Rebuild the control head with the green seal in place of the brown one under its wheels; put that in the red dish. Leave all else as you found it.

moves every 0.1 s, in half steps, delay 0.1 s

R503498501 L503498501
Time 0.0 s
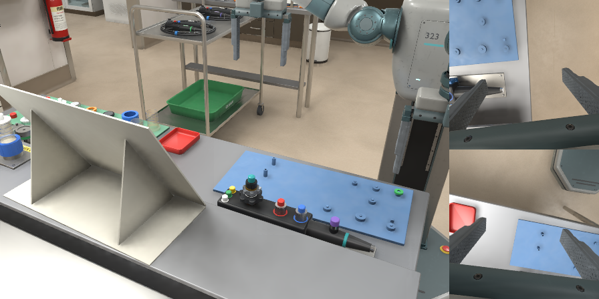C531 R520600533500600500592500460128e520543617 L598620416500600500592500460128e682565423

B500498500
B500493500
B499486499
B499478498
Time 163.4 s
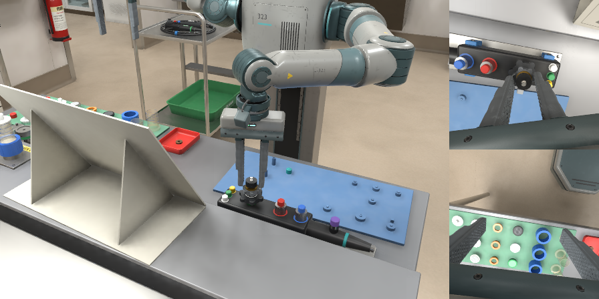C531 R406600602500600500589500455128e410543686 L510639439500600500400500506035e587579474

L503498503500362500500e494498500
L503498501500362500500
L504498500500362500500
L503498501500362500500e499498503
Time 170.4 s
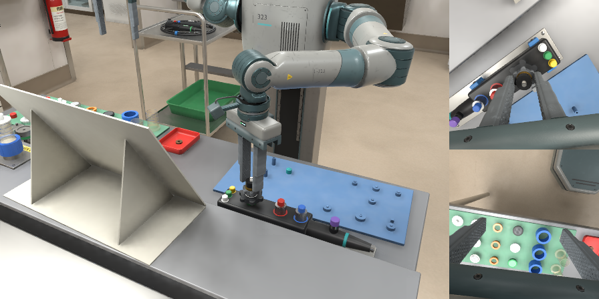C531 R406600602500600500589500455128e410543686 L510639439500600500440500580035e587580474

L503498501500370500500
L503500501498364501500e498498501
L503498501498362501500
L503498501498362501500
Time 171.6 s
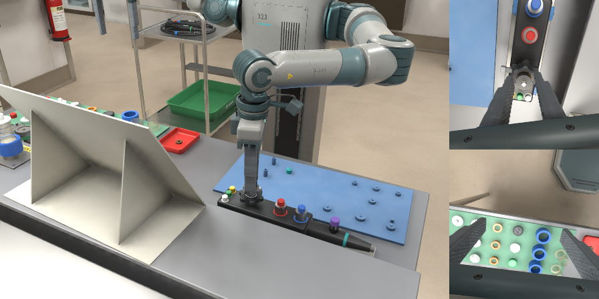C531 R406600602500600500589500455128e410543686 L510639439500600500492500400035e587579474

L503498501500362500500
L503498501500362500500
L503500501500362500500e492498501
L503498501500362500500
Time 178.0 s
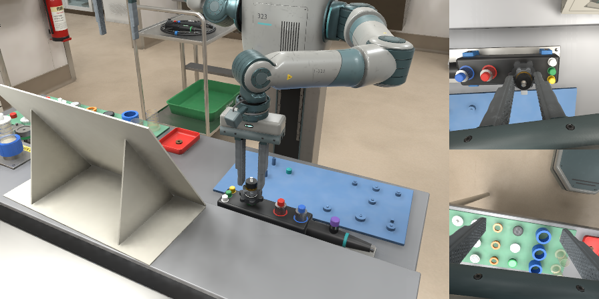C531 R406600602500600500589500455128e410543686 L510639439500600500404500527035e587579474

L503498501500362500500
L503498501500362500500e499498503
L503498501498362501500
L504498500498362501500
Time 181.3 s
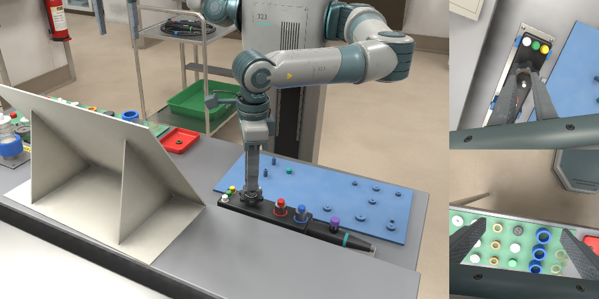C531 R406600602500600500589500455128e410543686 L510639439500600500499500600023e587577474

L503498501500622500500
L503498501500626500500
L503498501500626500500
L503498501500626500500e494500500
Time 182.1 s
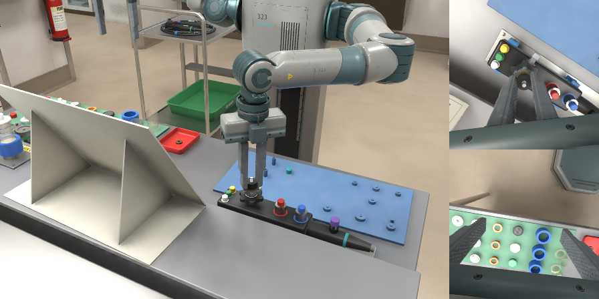C531 R406600602500600500589500455128e410543686 L510640439500600500599500514023e587578474

L503500501499626498500
L503500501499626498500
L503500501499624498500
L503500501499606498500e492500501
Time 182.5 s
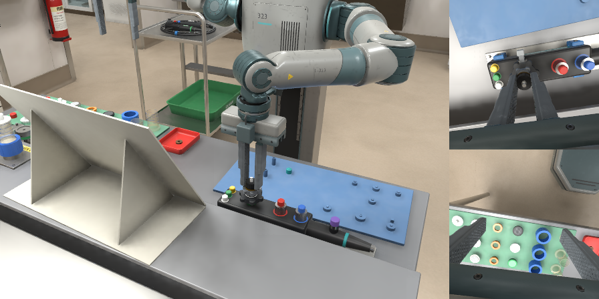C531 R406600602500600500589500455128e410543686 L510640439500600500582500442023e588579474

L503498501500588500500
L503498501500574500500
L503498501500570500500
L503498501500568500500
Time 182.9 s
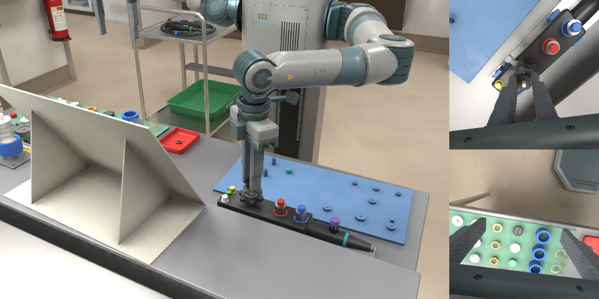C531 R406600602500600500589500455128e410543686 L510640439500600500533500406023e587579474

L503498501500564500500
L503498501500548500500
L503498501498528501500
hold
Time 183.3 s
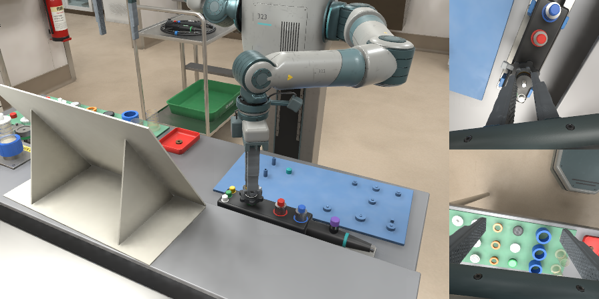C531 R406600602500600500589500455128e410543686 L510640439500600500501500400025e587579474

hold
hold
L503498501500502500510
hold
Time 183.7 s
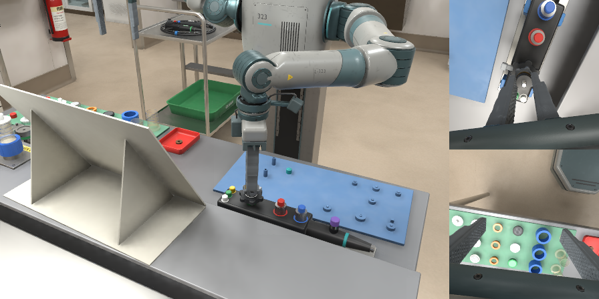C531 R406600602500600500589500455128e410543686 L510640439500600500499500400025e587579474

hold
hold
L503494501
L503474501500494500500e497482503
L503450503500484500500
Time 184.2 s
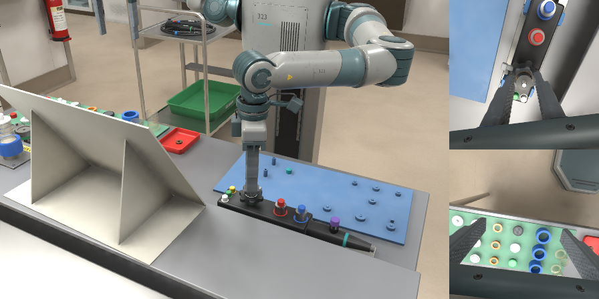C531 R406600602500600500589500455128e410543686 L510640439500600500498500400035e587579474

L509430512500472500500
L518430530500466500493
L538454560500460500500
L556488590500456500500e578494496
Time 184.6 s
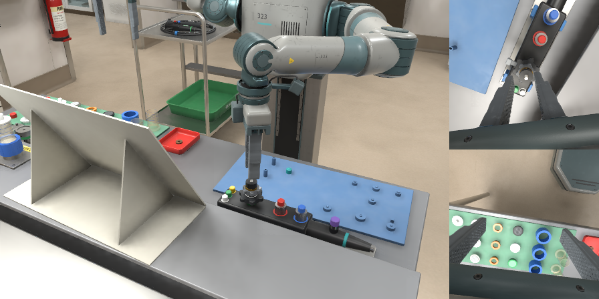C531 R406600602500600500589500455128e410543686 L510630441500600500512500401033e588574474

L570512610500454500500e595502498
L576522619502454499500
L574526621503454501500
L572526622504454500500
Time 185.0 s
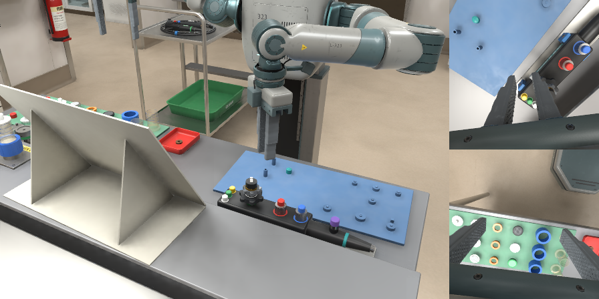C531 R406600602500600500589500455128e410543686 L522630460500600498541498409028e608573474

L572532620504454500500
L569540613504452499500
L559558597502452499500e552524506
L547576578502452499500e540532504
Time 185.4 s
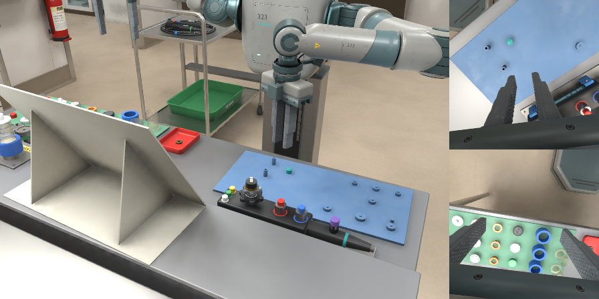C531 R406600602500600500589500455128e410543686 L533635477500600499562499421028e617576475

L534598555503452501500e527548503
L522610534504454500500e515558501
L512598519503462501500
L507576508502474499500
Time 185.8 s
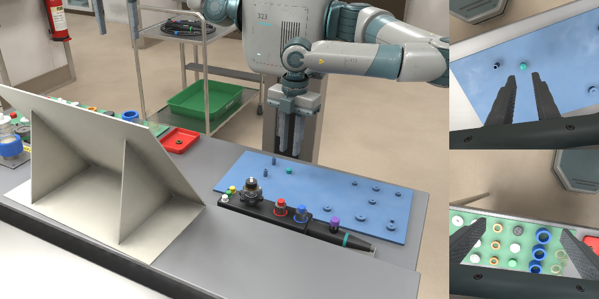C531 R406600602500600500589500455128e410543686 L539650488500600499581499442028e623583475

L504544505500486500500
hold
hold
hold
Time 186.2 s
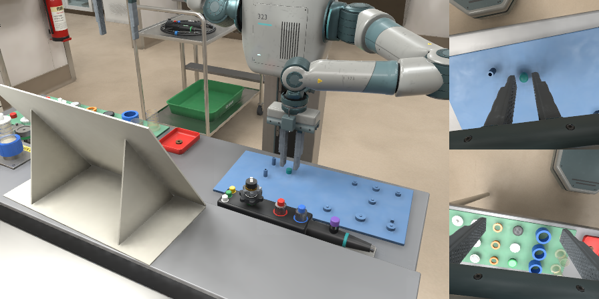C531 R406600602500600500589500455128e410543686 L539660489500600500588499452028e623588475

hold
L503510501501498502500
L503518501
L503524501
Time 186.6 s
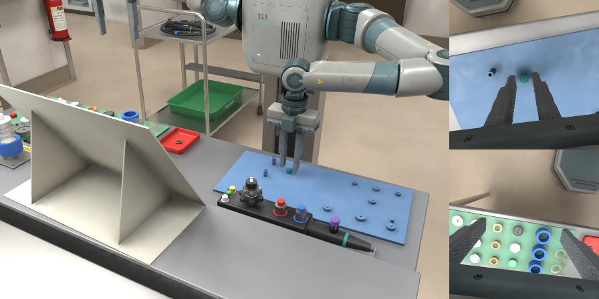C531 R406600602500600500589500455128e410543686 L539661489500600500588500453028e623589475

L502522499
L502514499
hold
hold
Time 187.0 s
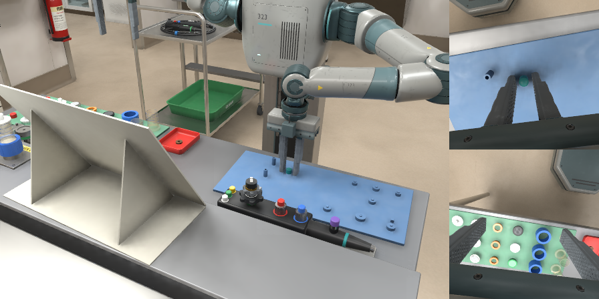C531 R406600602500600500589500455128e410543686 L539665489500600500588500453028e623591476

L503500501500500500472
hold
hold
hold
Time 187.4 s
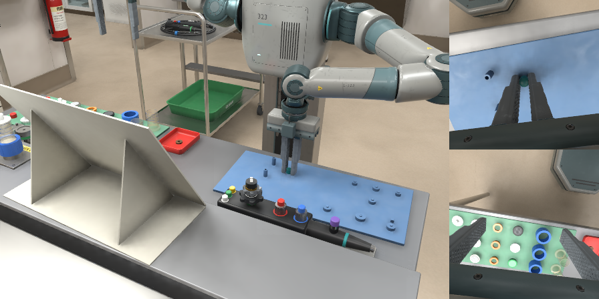C531 R406600602500600500589500455128e410543686 L540665489500600500588500453015e623591476

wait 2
L501474502
L501446502
L500410500
L498386494
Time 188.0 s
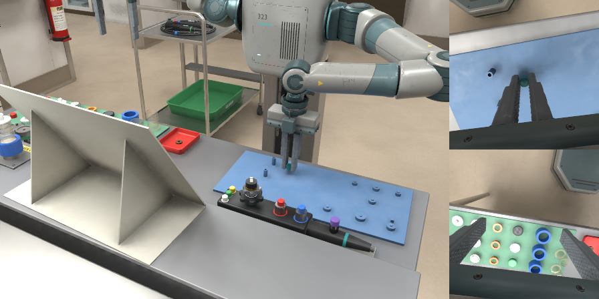C531 R406600602500600500589500455128e410543686 L539660489500600500588500453015e623589476

L489378476
L477382455e471434498
L460404430e460444496
L448428409
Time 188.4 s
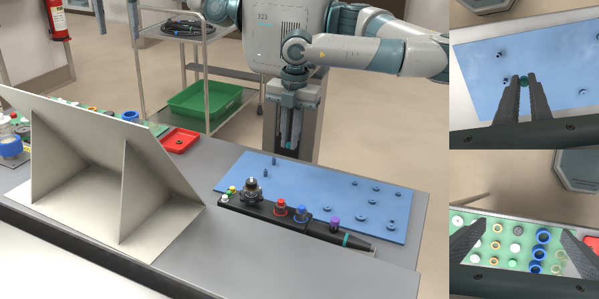C531 R406600602500600500589500455128e410543686 L536640484500600500588500453015e622579475

L440450394
L436464388
L435472386
L434476384
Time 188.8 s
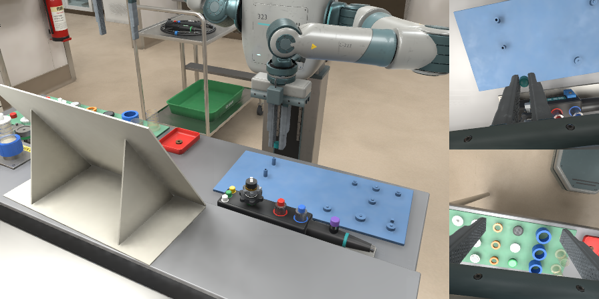C531 R406600602500600500589500455128e410543686 L526631466500600502588501453015e611574474

L434476384e401486499
L437480387e401486504
L446498405e412496506
L461518427e431510505
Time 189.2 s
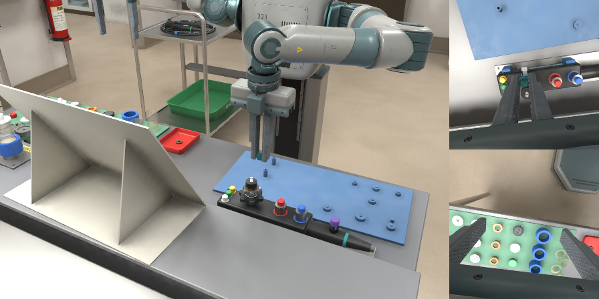C531 R406600602500600500589500455128e410543686 L513627445500600502588501453015e591571474

L479532457e456516502
L492532479
L500528496
L503522501
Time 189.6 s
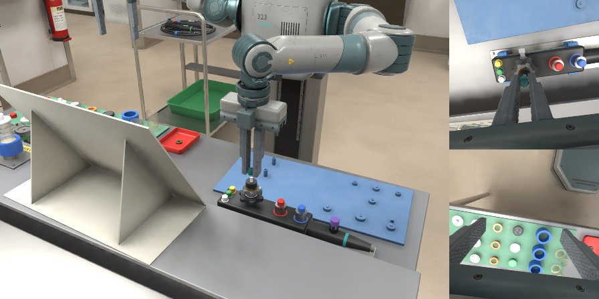C531 R406600602500600500589500455128e410543686 L510632439500600500588500453015e587573475

L503514501
hold
hold
hold
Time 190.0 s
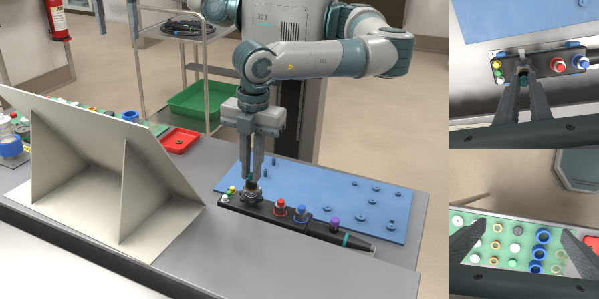C531 R406600602500600500589500455128e410543686 L510635439500600500588500453015e587575475

L503504501
L503508501
L503512501
L504514500
L503514501
